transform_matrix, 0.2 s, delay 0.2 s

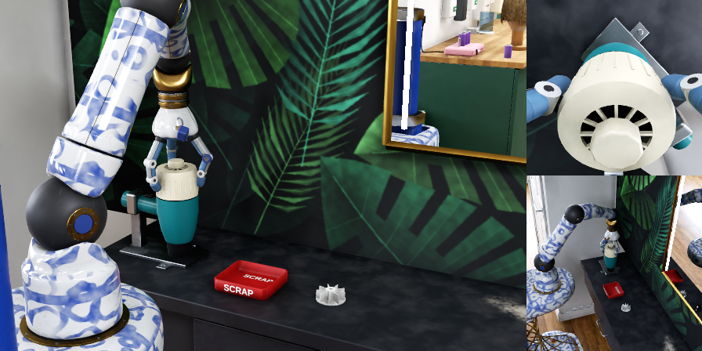R 501 71 1017, 0 -1 -100, -16 99 -1, 77, tips 0 -46 146, 42 26 146, -37 21 146. Base. Camera -781 -666 1481, 88 38 -30, 39 -92 0
matrix: -0.987 -0.159 0.004 0.501 -0.159 0.987 -0.005 0.071 -0.003 -0.006 -1.000 1.017; gripper: 0.077; thumb: 0.000 -0.046 0.146; index: 0.042 0.026 0.146; middle: -0.037 0.021 0.146
base: 0.000 0.000 0.000

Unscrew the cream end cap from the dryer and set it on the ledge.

matrix: -0.515 -0.857 0.007 0.498 -0.857 0.515 -0.010 0.073 0.005 -0.011 -1.000 1.017; gripper: 0.062; thumb: 0.000 -0.020 0.139; index: 0.010 0.003 0.135; middle: -0.003 0.004 0.132
